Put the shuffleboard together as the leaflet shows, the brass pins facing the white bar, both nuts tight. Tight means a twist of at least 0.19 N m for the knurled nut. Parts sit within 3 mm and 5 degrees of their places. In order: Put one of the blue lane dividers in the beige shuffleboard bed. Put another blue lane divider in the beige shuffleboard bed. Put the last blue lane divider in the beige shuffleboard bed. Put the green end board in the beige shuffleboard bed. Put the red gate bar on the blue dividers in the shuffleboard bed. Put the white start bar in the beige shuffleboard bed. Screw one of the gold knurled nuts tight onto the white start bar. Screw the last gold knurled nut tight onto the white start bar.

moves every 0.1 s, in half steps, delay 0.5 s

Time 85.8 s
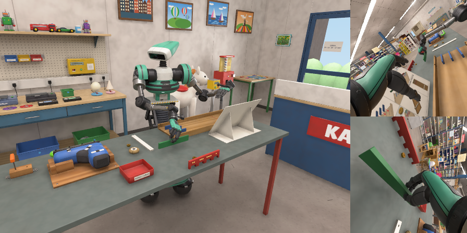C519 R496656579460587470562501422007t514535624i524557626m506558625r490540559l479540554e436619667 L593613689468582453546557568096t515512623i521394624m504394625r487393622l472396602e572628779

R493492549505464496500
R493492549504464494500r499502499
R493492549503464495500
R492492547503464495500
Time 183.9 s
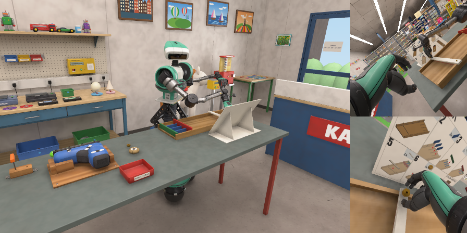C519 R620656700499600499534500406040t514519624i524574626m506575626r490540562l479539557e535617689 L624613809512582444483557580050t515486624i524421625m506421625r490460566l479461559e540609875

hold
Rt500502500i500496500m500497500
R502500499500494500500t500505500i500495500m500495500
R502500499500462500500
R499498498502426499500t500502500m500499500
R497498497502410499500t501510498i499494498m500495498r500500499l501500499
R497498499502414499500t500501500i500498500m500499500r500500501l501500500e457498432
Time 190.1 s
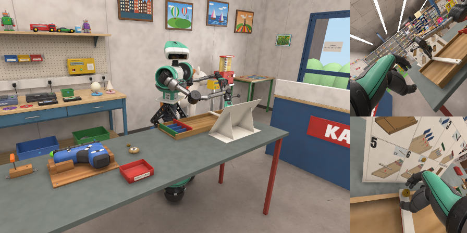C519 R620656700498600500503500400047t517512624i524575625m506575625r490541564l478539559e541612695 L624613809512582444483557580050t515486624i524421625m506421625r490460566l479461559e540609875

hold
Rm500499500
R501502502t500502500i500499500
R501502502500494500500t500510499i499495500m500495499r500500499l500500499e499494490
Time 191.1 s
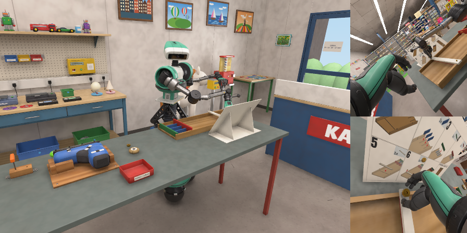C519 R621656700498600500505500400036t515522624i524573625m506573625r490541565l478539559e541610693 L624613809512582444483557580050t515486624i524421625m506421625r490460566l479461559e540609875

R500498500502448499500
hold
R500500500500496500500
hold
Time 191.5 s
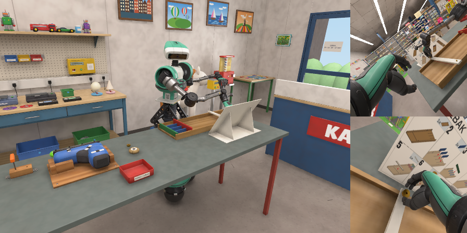C519 R621656700499600499560500420033t515524624i523571625m506571625r490541566l479539560e532613677 L624613808512582444483557580050t515486624i524421625m506421625r490460566l479461559e540609875

hold
R500500500t500503500i500498500m500498500
R500502500t500505499i500499500m500499500l501500499
Rt501514497i500494499m500495499r500500498l501500498
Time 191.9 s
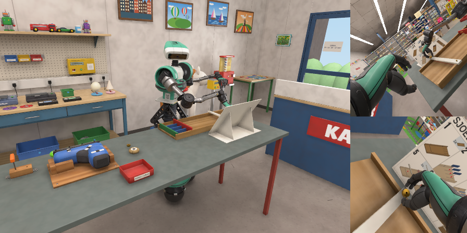C519 R620656700498600500586501450036t515521625i523572625m506572625r490541566l478539560e526613669 L624613808512582444483557580050t515486624i524421625m506421625r490460566l479461559e540609875

R498502501498500501500t500505500i500496500m500497500r500499500l501500500
Rm500496501
Rt499495501i500497501m500497501r500500501l500500501
R502500499i500496500m500496500
Ri500495500m500495500
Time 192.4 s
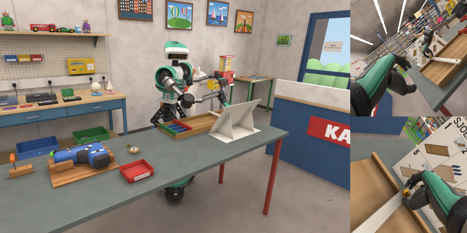C519 R621656700498600499587501450033t515523625i523571625m506571625r490541566l478539560e526613669 L624613808512582444483557580050t515486624i524421625m506421625r490460566l479461559e540609875

R500498500t500498500i500495500m500495500
Rt500501500i500499500m500499500
Rt501513497i499495498m500496497r500500499l500500499
Rt502523493i499490496m499491495r500500497l500500497
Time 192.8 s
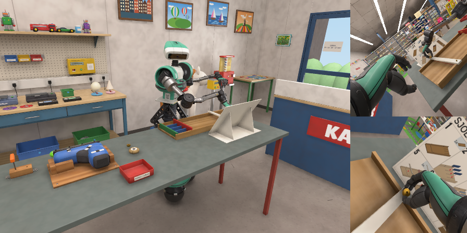C519 R620657700498600498587501450024t515528624i523567625m506567625r490540566l479539560e526613669 L624613809512582444483557580050t515486624i524421625m506421625r490460566l479461559e540609875

Rt503527490i498487495m499487494l501500497
R500498500500504500500t503524491r500500497
R500498500500520500500t503524491i498487495r500500497l501501497
R500498500500538500500m500488495
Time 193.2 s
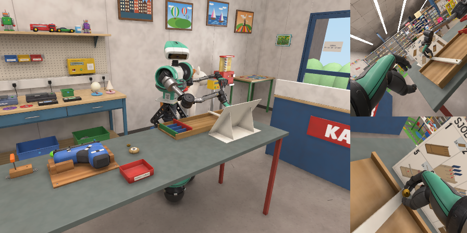C519 R621657700498600498587501450024t515524624i524563626m506563626r490540566l479539560e526613669 L624613808512582444483557580050t515486624i524421625m506421625r490460566l479461559e540609875

R500498500500546500500r500500497
R500500500498542501500r500500497l500500498
R497500499498526501500
R497498499500510500500t509524491i497488496r500501497l500500498
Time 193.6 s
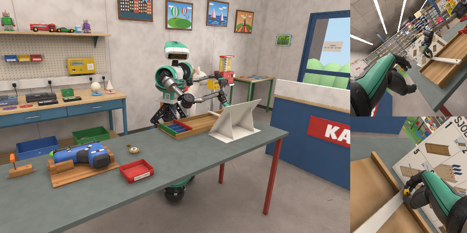C519 R621657700498600499585501448016t515530623i524562625m506562624r490540563l479539557e527613670 L624613808512582444483557580050t515486624i524421625m506421625r490460566l479461559e540609875

hold
hold
R497500499500516500500t511524491m499487494r499501499l500501499
R497500497500536500500
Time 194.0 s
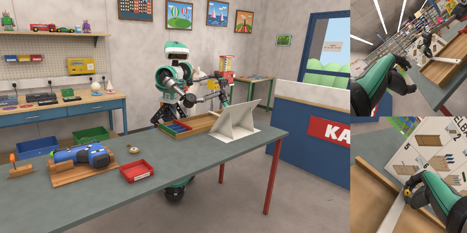C519 R621657701498600499566500425016t510531623i525561624m506563625r490540559l479540554e531614676 L624613809512582444483557580050t515486624i524421625m506421625r490460566l479461559e540609875

R497500499498556501500e531492544
R500500500498566501500t511524491i497487495m499488495r500502499l500501499
R501500502498546501500
R501500502500518500500t514524491i496485495m500492497
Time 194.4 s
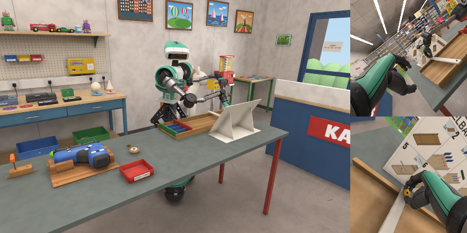C519 R621657701498600499564500423016t511531623i525561625m506562625r491541557l479540552e531614677 L624613808512582444483557580050t515486624i524421625m506421625r490460566l479461559e540609875

hold
Rt516524491i496485494
Rt513518494i497488495m500494497
R503500501t504506499i499496499m500498499
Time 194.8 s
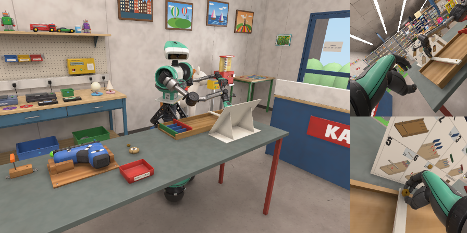C519 R620657700498600499529499404014t509532623i525561625m505559623r490542556l478541551e537613686 L623613808512582444483557580050t515486624i524420625m506421625r490460566l479461559e540609875

Rt500499500i500501500m500501500
Rt500499500m500501500
Rt501498500i500502500m500502500
Rt501498500i500502500m500502500
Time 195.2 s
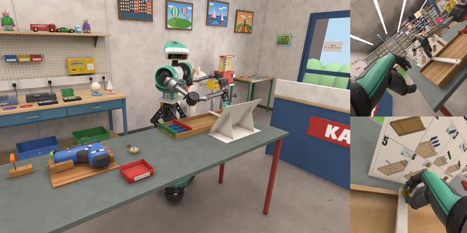C519 R620657700498600499525499403013t509532623i525562625m506559624r490543556l478542551e538613688 L623613808512582444483557580050t515486624i524421625m506421625r490460566l479461559e540609875

Rt503494500i500507500m500507500r500499501l500499501
Rt505489501i499511500m500513501r500499502
Rt506490501i499509500m500513501r500498506l501498505
Rt504495501i498504500m501507501r500499504l501499504
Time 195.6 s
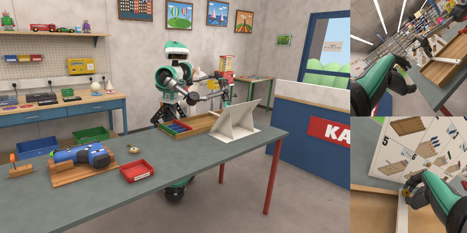C519 R620657700498600499525499403017t507530623i526564625m506561624r490543556l478542551e538613688 L624613808512582444483557580050t515486624i524421625m506421625r490460566l479461559e540609875

Rr500497504
Rt501501501r500499505l500499505
Rm500499500
R500498500
R500496500t501500500
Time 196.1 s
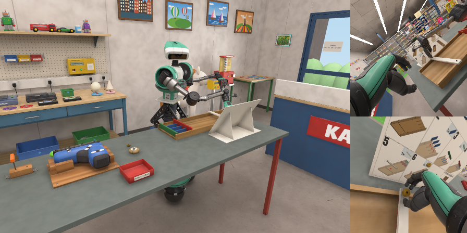C519 R620657700498600499525499403034t511522623i525572625m506570624r490542557l478541552e538613688 L624613809512582444483557580050t515486624i524421625m506421625r490460566l479461559e540609875

Rr500500501
hold
hold
R500482500t500499500i500501500m500501500
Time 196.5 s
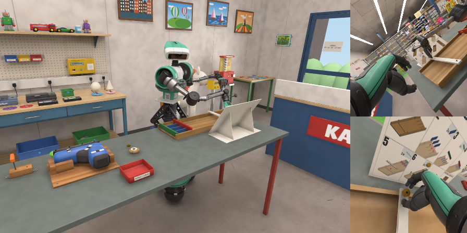C519 R620657700498600499525499403039t514520624i524574625m507575625r490540565l478539558e538613688 L624613809512582444483557580050t515486624i524421625m506421625r490460566l479461559e540609875

R497464499
R493454492500496500500
R487450485500490500500t500499500
R481460479500480500500
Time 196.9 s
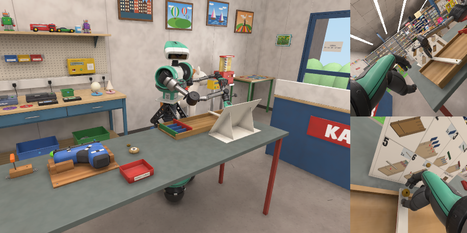C519 R620656700498600499525499403039t515520624i524574625m506574625r490540566l478539560e538612688 L624613809512582444483557580050t515486624i524421625m506421625r490460566l479461559e540609875

R476476472500470500500
R474488471500464500500e460502437
R474492471500464500500
R474494473500464500500
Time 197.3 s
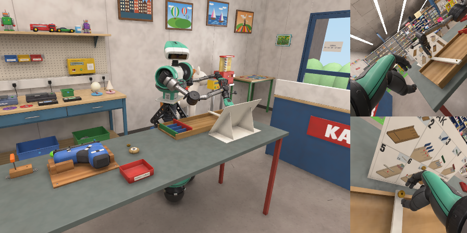C519 R619649699498600499527499404041t515519624i524575625m506575625r490540566l478539560e538611686 L624613809512582444483557580050t515486624i524421625m506421625r490460566l479461559e540609875

R475496475503462501500
R477498474502462499500
R477500474500464500500
R475500476500464500500
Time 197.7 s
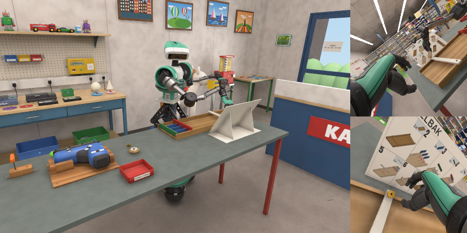C519 R614644694499600498548499412041t515519624i524575625m506575625r490540566l478539560e532611675 L624613808512582444483557580050t515486624i524421625m506421625r490460566l479461559e540609875

R477498476500464500500
R477500476500464500500
R480500477502464499500e450484464
R480500477502464499500e451480466
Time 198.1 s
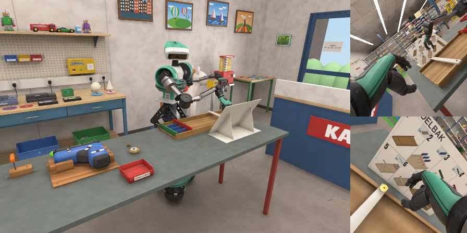C519 R609643688499600499571500430041t515519624i524575625m506575625r490540566l478539560e522612663 L624613809512582444483557580050t515486624i524421625m506421625r490460566l479461559e540609875

R479502475502464499500
R478502478502464499500
R478500478500464500500
R480500477500464500500
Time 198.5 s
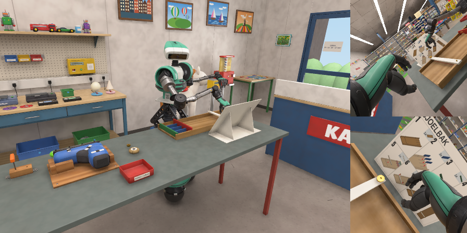C519 R604643683499600499587500452041t515519624i524575625m506575625r490540566l478539560e511610655 L624613809512582444483557580050t515486624i524421625m506421625r490460566l479461559e540609875

R480502477500464500500
R479500475501464497500
R479498475501462497500
R479500475500462500500
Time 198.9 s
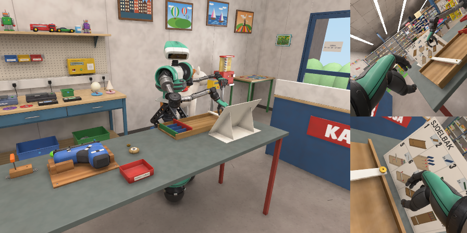C519 R600644679499600499597501474041t515519624i524575625m506575625r490540566l478539560e501606648 L624613809512582444483557580050t515486624i524421625m506421625r490460566l479461559e539609875

R478502478500464500500
R477502476500464500500
R479500475500464500500
R479500473500464500500
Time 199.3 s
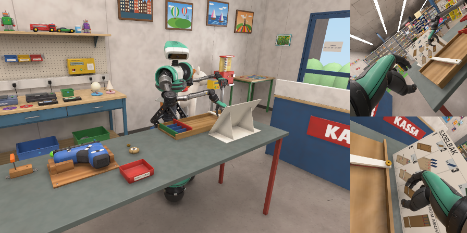C519 R595644673500600499600500505041t515519624i524575625m506575625r490540566l478539560e492603644 L624613809512582444483557580050t515486624i524421625m506421625r490460566l479461559e539609875

R477502474500464500500
R475502475500464500500
R476502472500464500500
R474502471500464500500
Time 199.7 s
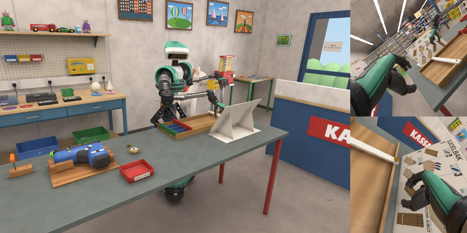C519 R590644668500600499595501533041t515519624i524575625m506575625r490540566l478539560e487599642 L624613809512582444483557580050t515486624i524421625m506421625r490460566l479461559e539609875

R474500473499464498500
R477502474500470500500
R480502477500476500500
R481500479500484500500
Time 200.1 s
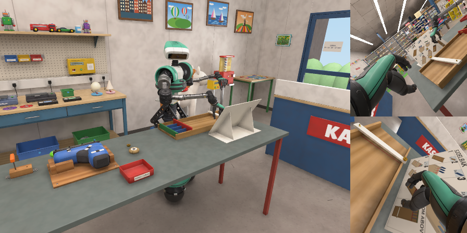C519 R586645663500600500584500554041t515519624i524575625m506575625r490540566l478539560e484598641 L624613808512582444483557580050t515486624i524421625m506421625r490460566l479461559e539609875

R483502480
R490502489
hold
hold
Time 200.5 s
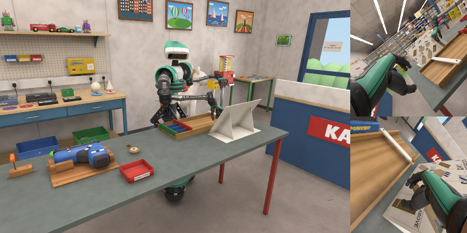C519 R580645657500600500566500575041t515519624i524575625m506575625r490540566l478539560e483597641 L624613808512582444483557580050t515486624i524421625m506421625r490460566l479461559e540609875

R500498500
hold
hold
hold
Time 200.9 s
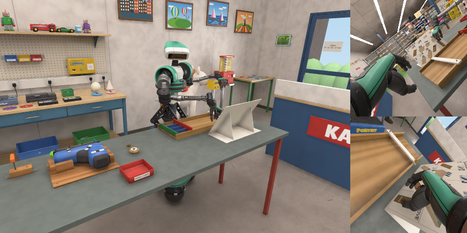C519 R577645653500600500562499578041t515519624i524575625m506575625r490540566l478539560e482597641 L624613808512582444483557580050t515486624i524421625m506421625r490460566l479461559e540609875

hold
R499500498
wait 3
B500499497
B499495490
B498489479
R497500497 B497482468
B496477458
B495473449
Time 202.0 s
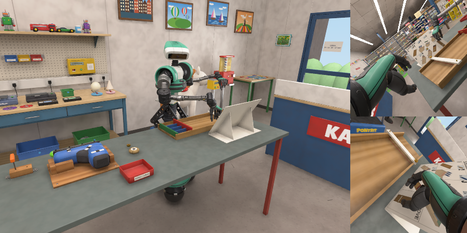C519 R577645653500600500562500578041t515519624i524575625m506575625r490540566l478539560e482597641 L624613808512582444483557580050t515486624i524421625m506421625r490460566l479461559e540609875

B493469440
B492465433
B492462428
B492460424
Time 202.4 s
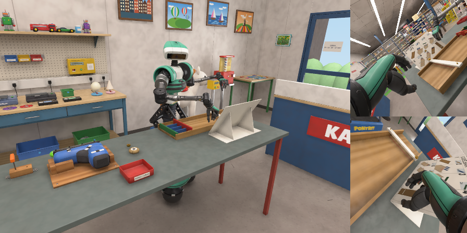C519 R568645646500600500567500574041t515519624i524575625m506575625r490540566l478539560e472597638 L624613798508582443488557581050t515486624i524421625m506421625r490460566l479461559e544609868

B491458421
B491458421
B491459423
B491461425
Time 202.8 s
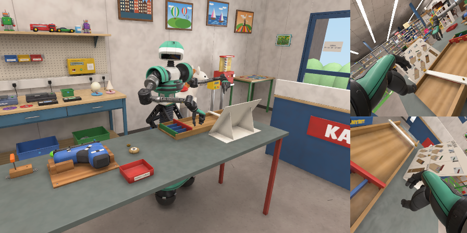C519 R538645623500600500579500562041t515519624i524575625m506575625r490540566l478539560e442597634 L620613763498582443502557582050t515486624i524421625m506421625r490460566l479461559e553609847

B492463430
B493466436
B494470443
L503500501 B495475452
